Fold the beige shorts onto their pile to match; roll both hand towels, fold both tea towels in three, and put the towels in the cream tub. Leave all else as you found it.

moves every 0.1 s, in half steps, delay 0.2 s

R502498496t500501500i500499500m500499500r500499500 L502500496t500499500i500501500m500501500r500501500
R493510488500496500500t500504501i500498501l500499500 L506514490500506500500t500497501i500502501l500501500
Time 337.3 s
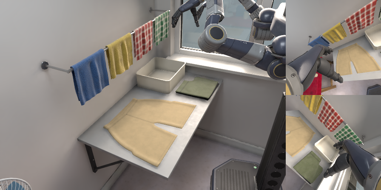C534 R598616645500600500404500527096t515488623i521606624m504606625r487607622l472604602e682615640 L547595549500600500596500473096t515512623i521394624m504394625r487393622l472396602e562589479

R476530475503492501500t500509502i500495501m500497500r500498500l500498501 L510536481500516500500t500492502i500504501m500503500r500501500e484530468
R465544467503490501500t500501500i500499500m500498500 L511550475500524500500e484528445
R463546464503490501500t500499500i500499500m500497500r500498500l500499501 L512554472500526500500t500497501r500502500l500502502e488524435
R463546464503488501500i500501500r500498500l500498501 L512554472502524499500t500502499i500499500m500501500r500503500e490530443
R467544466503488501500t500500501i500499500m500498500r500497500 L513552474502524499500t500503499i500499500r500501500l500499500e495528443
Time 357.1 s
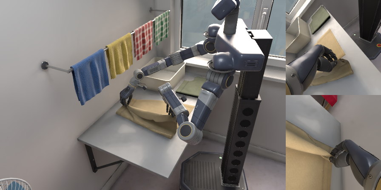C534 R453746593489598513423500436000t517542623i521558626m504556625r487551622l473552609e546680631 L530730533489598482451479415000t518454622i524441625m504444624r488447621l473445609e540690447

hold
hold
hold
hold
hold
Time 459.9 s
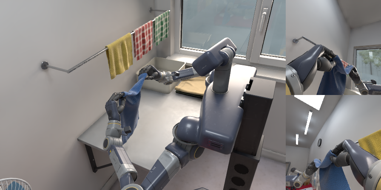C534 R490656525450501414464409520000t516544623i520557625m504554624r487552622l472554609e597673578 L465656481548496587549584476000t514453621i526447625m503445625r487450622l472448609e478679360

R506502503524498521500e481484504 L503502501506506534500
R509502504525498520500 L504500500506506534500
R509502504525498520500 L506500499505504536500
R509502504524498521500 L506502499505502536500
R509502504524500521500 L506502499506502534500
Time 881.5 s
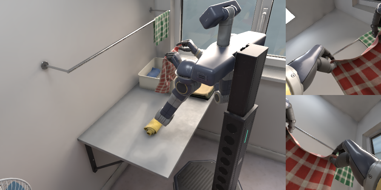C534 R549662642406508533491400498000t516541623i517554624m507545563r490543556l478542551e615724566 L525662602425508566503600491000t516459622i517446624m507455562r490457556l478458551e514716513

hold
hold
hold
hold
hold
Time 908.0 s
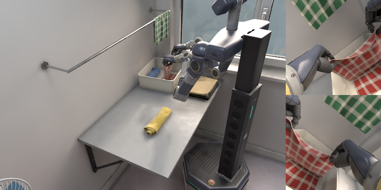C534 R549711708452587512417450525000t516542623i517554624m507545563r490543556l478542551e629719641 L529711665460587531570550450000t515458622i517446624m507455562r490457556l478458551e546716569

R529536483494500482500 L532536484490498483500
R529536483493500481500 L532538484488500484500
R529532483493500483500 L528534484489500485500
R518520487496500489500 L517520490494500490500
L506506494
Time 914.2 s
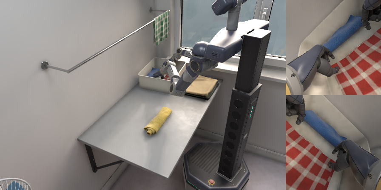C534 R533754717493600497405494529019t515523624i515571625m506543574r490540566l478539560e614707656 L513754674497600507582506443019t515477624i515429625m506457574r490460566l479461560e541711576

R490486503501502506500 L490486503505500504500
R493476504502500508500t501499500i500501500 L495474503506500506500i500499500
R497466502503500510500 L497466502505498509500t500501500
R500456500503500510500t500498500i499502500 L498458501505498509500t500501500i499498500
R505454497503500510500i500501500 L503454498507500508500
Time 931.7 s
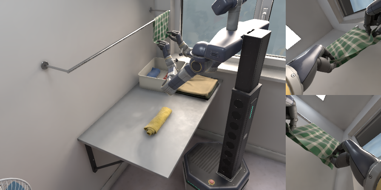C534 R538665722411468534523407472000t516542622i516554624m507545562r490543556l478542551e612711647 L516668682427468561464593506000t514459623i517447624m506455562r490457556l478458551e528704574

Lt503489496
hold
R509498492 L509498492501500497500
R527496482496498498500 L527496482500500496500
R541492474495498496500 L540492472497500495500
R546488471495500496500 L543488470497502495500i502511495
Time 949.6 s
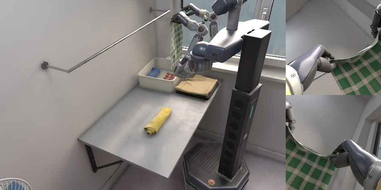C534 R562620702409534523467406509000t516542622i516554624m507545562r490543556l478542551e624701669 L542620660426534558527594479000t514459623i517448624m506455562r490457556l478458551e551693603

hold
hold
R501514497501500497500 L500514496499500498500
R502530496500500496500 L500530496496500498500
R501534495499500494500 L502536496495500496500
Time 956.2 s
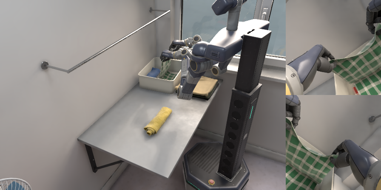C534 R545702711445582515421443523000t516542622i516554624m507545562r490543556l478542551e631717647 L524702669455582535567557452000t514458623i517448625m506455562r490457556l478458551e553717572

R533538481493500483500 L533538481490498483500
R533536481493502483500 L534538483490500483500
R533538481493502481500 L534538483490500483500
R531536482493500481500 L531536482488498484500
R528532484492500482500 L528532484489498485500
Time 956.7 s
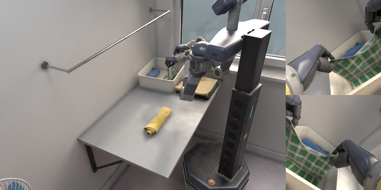C534 R555713706459591510413458527000t516542622i516554624m507545562r490543556l478542551e634720643 L534713664468591526575541448000t514458623i517448625m506455562r490457556l478458551e557719570

R522526487494500485500 L522528487493500488500
R519522489497500490500 L519524489494500490500
R515520489498500492500 L516520491495500491500
R509520492497500490500 L509520492493500492500
R499520498497500490500 L499522498493502492500
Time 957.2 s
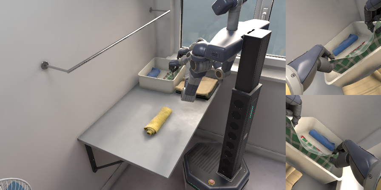C534 R563722702473596505408473529000t515542622i516554624m507545562r490543556l478542551e636721640 L542722660480596518580527446000t514458622i517447625m506455562r490457556l478458551e559719569

R488522503497498490500 L489522504495502491500
R479526508496498489500 L479524508497500490500
R474528511496500489500 L472526512497500490500
R469530514497500490500 L469532514495500491500
R465534516499500491500 L465536516495500491500
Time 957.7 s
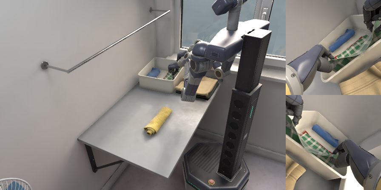C534 R562729703482598501406483529000t515542622i516554624m507545562r490543556l478542551e635720642 L541729661488598513581517444000t514458622i517447625m506455562r490457556l478458551e558719569

R462538515500500493500 L463538517496500493500
R465540516499500494500 L463538517496500493500
R467536515500500496500 L467536515
R470532513501500497500 L470534513499500498500
R474530511 L473530509
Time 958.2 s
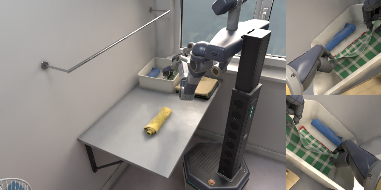C534 R552740707491600498405492529000t515542622i516554624m507545562r490543556l478542551e630717648 L532740665496600508582508443000t514458622i517447625m506455562r490457556l478458551e556718572

R475526510500500500500 L475528510500500500500
R477526509 L478526510
R479522508500500500500 L479522508499500498500
R489512504 L488512503
L497502499
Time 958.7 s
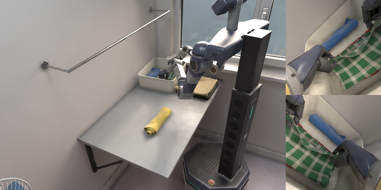C534 R545749711493600498405494529000t515542622i516554624m507545562r490543556l478542551e626714652 L524749669497600507582506443000t514458622i517447625m506455562r490457556l478458551e554717573

hold
L501498497
hold
Rt501507498 Lt503491497
R501498497501500497500t501506498i501493497 L502498499t502495498i501507497m500500502r500501502l500501501
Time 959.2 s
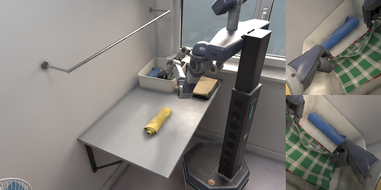C534 R543750712493600497405494529000t515542622i516554624m507545562r490543556l478542551e625713653 L523750670498600506582505443000t514458622i517447625m506455562r490457556l478458551e553717574

R501496497500500496500i501493498 L502496499499500498500t502503501i500498500m500501507r500501503l501502506
Rt500502499i500496499m499500502r499499502l500499501 Lt502509502i499492501m500500507r500502508l501502505
R499498498t500495501i500502501m499499506r500497506l500499503 Lt502510502i499492501m500501508r500502507
Rt500491502i499506501m500497508r500497509l501498507 L499498498i498493500l500500502
Rt500491502i499507501m500499508 Li499497500m500501504r500500502l500500502
Rm500500505r500500504 Lt500501500r500500502
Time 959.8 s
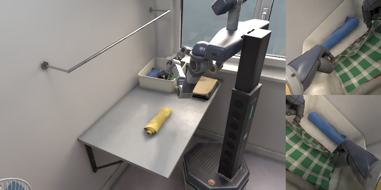C534 R543750712495600497405496529000t515540622i516555624m506545565r490542558l478541552e624713653 L523750670499600506582504443002t515465624i516441625m507456570r490459563l479461556e553716574

Rt500495500i499505500m500501503r500500502l500500502 Lt500503500i500497500l500500502
R499498498m500500502l500500502 L499498498
R497498499t500496500i500504500 L497498499t500504500i500496500
R494498501t500496500i500504500 L494498501t500504500i500496500l501500501
R494498501t500495500i500505500 L494498501t500504500i500496500
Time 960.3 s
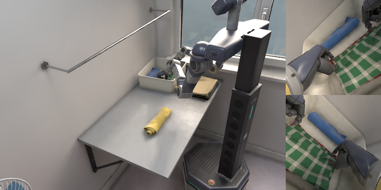C534 R543750712495600497405496529008t515530624i515563625m507544573r490540566l479539559e624713653 L522750670499600506582505443009t515470624i515436625m507457574r490460566l478461559e553716574

R492496502t500495500i500505500 L494498501t500505500i500495500
R492496502 L492500502e487494505
R489498504 L488498503
R485498506501500502500 L482498506i499499500
R480496509 L478498510503500501500
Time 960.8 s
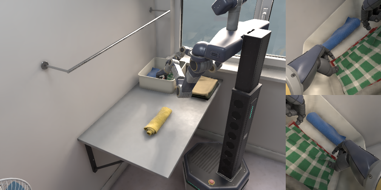C534 R541750713495600497404496529018t515524624i515570625m506543574r490540566l479539560e622711655 L520750671499600506582504443018t515476624i516430625m507457574r490460566l479461560e551715575

R475496512501500502500 L475498512
R472496512502500503500 L475496512502500503500
R474496511 L474496511
R478496510501502502500 L477496509501500502500
R483494507500502504500t500499500i499501500 L482492508504500502500
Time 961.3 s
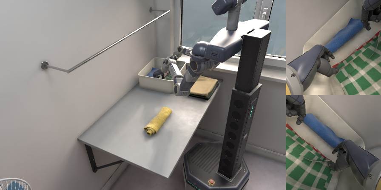C534 R534750716493600498405494529019t515523624i515571625m506543574r490540566l479539560e618708658 L514750674497600507582506443020t515477624i515429625m507457574r490460566l479461560e549713578

R489486504501500506500 L489486504505500504500
R494476501504500507500t500498500i500501500 L492476502504500507500t500501500i500499500
R497464502505500509500t500499500 L497466502505500509500
R501460502503500510500t500498500i500501500 L499460498507500508500t500502500i500498500
R503456498502500508500t500499500 L502458496506500506500i500499500
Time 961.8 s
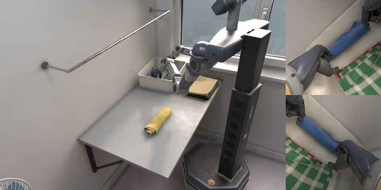C534 R530747719489599499405489530020t515522624i515571625m506543574r490540566l479539560e616705660 L509747677494599509582510443020t515477624i515429625m507457574r490460566l479461560e547712579

R507454496502500508500t500498500i500502500 L506456494504500507500t500502500i500498500
R513452495502500508500 L512452493505500509500i500499500
R518450492502500508500i500502500 L519450489505500509500i500499500
R525446490503500510500 L521446485504500507500t500501500i500499500
R528442488503500510500t501498500i500501500 L525442483504500507500t500502500
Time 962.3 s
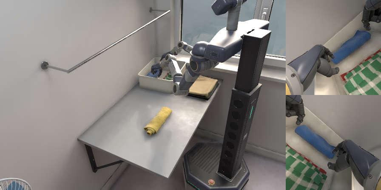C534 R531735719481598502406481529023t515520624i515573625m506543574r490540566l479539560e618707659 L510735676487598515581519444023t515480624i515427625m507457574r490460566l479461560e548713578

R531438486502500508500t500499500 L528438481504498507500i500499500
R533440485503500505500 L530442480504498507500
R522464490502500503500 L520464486
L506488494
L499498498
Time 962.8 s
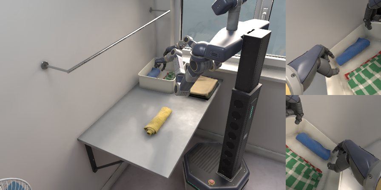C534 R538719716473596505408472529025t515519624i515575625m506543574r490540566l479539560e623710656 L517719672479596519579528446026t515481624i515425625m507457574r490460566l479461560e550714578

hold
hold
hold
R513516490498500492500t500502500i500499500 L517518490496502493500t500497500i500502500
R525538483493500483500t500506500i500495500m500500499r500500499l500500499 L533538485491502484500t501493499i501506499m500500498r500500498l500500499
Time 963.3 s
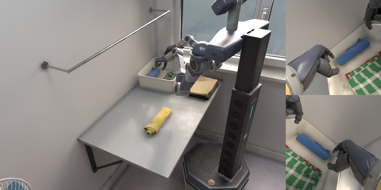C534 R539718716472596505408472529025t515519624i515575625m506543574r490540566l479539560e623711656 L517717672479596519579528446026t515482624i515425625m507457574r490460566l479461560e550713578

R527546482492498479500t500505500i500496500m499500500r499500500l501500500 L537546483488502484500t500495500i500505500m499500500r500500499l500501500
R525544483492498479500t500504500i500493500r500500501 L535544484488502484500t500496500i500504500r500501500
R523542484493498481500t500503500i500496500m500500501r500500501 L530544485489500481500t500497501i500503501m500500501r500500501l500500501
R520542486493498481500t500507500i500493500 L525542488489500481500t500493500i500507500
R516542488492498479500t500508500i500496500 L522542490487502482500t500498500i500502500
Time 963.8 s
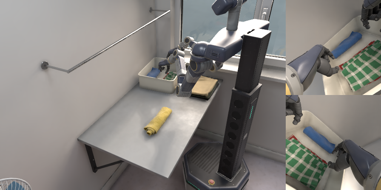C534 R545727713486599500405487529018t515524624i515570625m506543574r490540566l479539560e624711655 L525727668491599511581514443018t515476624i515430625m506457574r490460566l479461559e552715576

R511540491493500481500t500503500i500496500 L516540491490502483500t500493498i500508498m500500499r500500498l500500498
R509540492495500487500t500503500i500496500 L510540494493502488500t500496500i500505500m500499500r500500499l501500500
R508540493498500492500t500501500i500497500r500500499 L510540494i500503500r500500501
R508538493500500496500t501507498i501493498m500500498r500500498l500500498 L509538492498500497500i500501501m500500501r500500501l500500501
R508538493501498497500t500501500i500499500m500501500r500500499l499500500 L508538493498500497500t500498499i500503499
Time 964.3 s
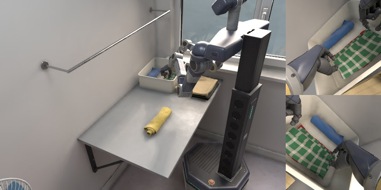C534 R550739710503600493404505528007t515531624i516563625m506543574r490540566l479539560e624711656 L531739666507600501581495442006t515468624i516438625m506457573r490460565l479461559e553715576

R507538496500500496500t500504499i500495499m500500499l500500499 L504538495498500497500t500492497i501509497m500500498r500500497l500500498
R504536495498500497500t499498501i499502501m500500501r500500501l500500501 L505538497498500497500t499500500i500500501m499500500r500499500l501500500
R502536496498500497500t500503499i500497499 L502536496498500497500i499497501m500500501r500500501
R502532496500500496500t500498501i500503501 L502532496498500497500t500504502l500500501
R502518496 L501520497
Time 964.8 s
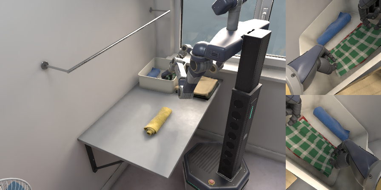C534 R552750709507599492404509528001t515535623i516558625m506544573r490540565l479539559e625713653 L533750665510599499581491442000t515463623i516444624m506456573r490460565l479461559e555717573

Li500499500
L501498497500500500500
hold
R499498498 L499498498
R494498501 L494500501
R489498504 L489502504
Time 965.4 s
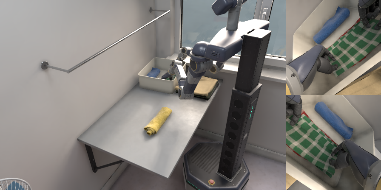C534 R552755709509599492405511528004t515533624i516560626m506544574r490540566l479539560e625713653 L534755665512599497581489442004t515467625i516440625m506456575r490460566l479461560e555717573

R487498505 L487502505
R487498505501500502500 L486500504501500502500
R489498504502500503500 L487498505502500503500
R490498503 L487498505
R490498503500500504500 L487498505504500502500
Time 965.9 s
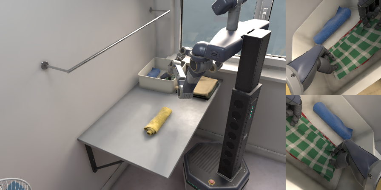C534 R549755710509599492405511528004t515533624i516560626m506544574r490540566l479539560e623712655 L531756666512599498581489442004t515467625i516440625m506456575r490460566l479461560e554717574

R488498503 L487498505
R488498503501500502500 L488498503501500502500
R490498503502500503500 L488496503502500503500
R493498504 L489496504
R492498502 L489498504
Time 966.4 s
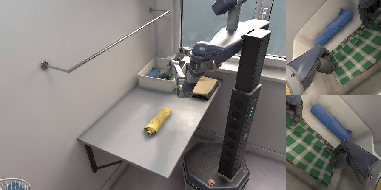C534 R546755712506600493404508528004t515533624i516560626m506544574r490540566l479539560e622710656 L527755668510600499581492442004t515467625i516440625m506456575r490460566l479461560e553716575

R496498500501500502500 L492498502501500502500
hold
hold
hold
L501498497
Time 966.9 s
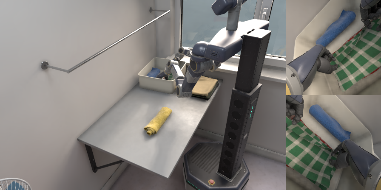C534 R544755713504600493404506528004t515533624i516560626m506544574r490540566l479539560e621710656 L524755669508600500581494442004t515467625i516440625m506456575r490460566l479461560e552715576

hold
hold
R497498499 L497454499504498502500t500501500i500498500
R493496500 L494412501506496503500t500503500i499497500
R492494498501500502500 L491400501507494505500
R492494498 L492408498506496506500t500504500i499496500
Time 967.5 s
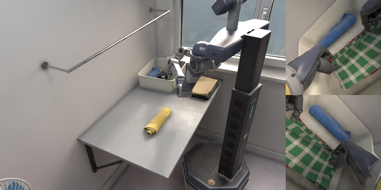C534 R544755713504600493404506528004t515533624i516560626m506544574r490540566l479539560e621710656 L524748670507600502582496442005t515468625i516439625m506456575r490460566l479461560e552715576

R494494497501500502500 L495418499506496506500i500497500e483484519
R494494494 L494432497505496504500t500503500i500496500
R495496487501500502500 L492446498505496504500
R493498483 L493460495506496506500t500504500i500496500
R491498480 L489474485509492504500t500504500i500496500
